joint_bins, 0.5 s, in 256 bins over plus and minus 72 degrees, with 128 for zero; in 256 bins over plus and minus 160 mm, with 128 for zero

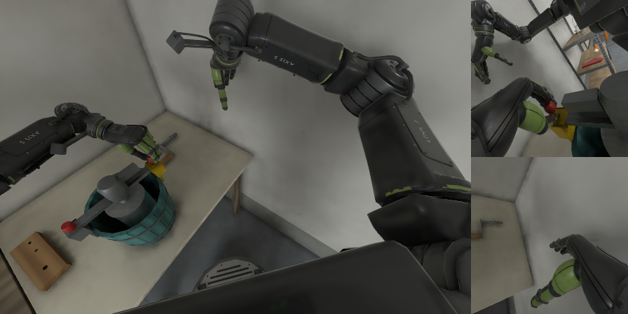R joints 94 26 -74 95 -120 93 -117, 555 -73 1149, 0 -1 -100, 100 0 0, 96, tips 15 -12 123, 21 106 124, 4 106 125, -13 107 122, -28 104 102. L joints 74 45 -80 69 -35 85 90, 467 166 1012, -20 -42 -89, 26 85 -46, 7, tips 14 -35 123, 24 -60 125, 6 -55 124, -10 -43 56, -22 -41 51. Torso joints 471. Base. Camera 98 -15 1433, 60 -13 -79, -22 -98 0

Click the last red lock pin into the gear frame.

128 128 128 128 128 128 128 255 128 128 128 128 128 128 128 128 128 128 128 128 128 128 128 128 128 128 128 128 129 128 0 127 130 129 128 127 129 128 127 129 128 128 128 128 128 128 128 128 128 128
